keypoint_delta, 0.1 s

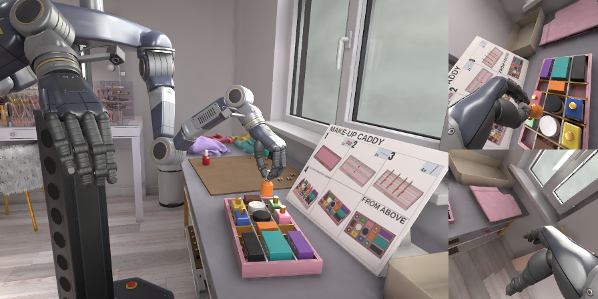R -196 131 411, 0 100 0, 68 0 -73, 96, tips 15 -12 123, 21 106 124, 4 106 125, -13 107 122, -28 104 102. L 128 254 759, 1 100 -2, -77 2 63, 5, tips 14 -37 123, 24 -57 125, 6 -58 125, -10 -43 56, -22 -42 51. Base. Camera 1143, 1 24 97, 100 -2 0

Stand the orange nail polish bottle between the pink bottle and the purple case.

R500500500500500500500500500 L522496449507500495500500501t502487495i498507497m500507496r499500501l500500500 B500500500
